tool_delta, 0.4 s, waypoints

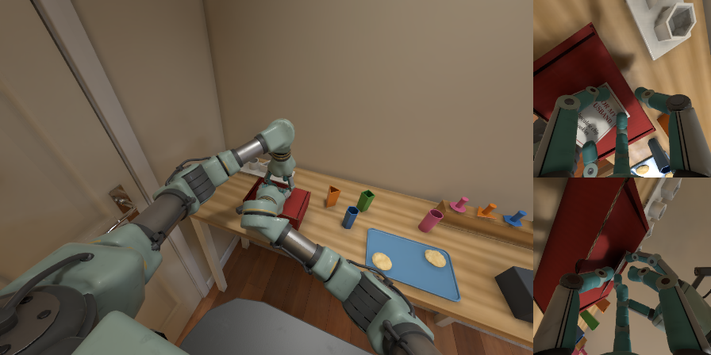R 28 507 488, 19 54 82, 22 -84 50, 22, tips 0 -22 147, 15 9 146, -15 9 146. L 58 528 559, 8 99 15, 41 -17 90, 41, tips 0 29 147, 24 -15 146, -24 -15 146. Base. Head 23 41. Camera 625, 0 66 75, 100 0 0

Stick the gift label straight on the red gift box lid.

R502499490500500500498t500504498i500500500m500500500 L500498505500500499503t500500500i502499502m499499501 B500500500
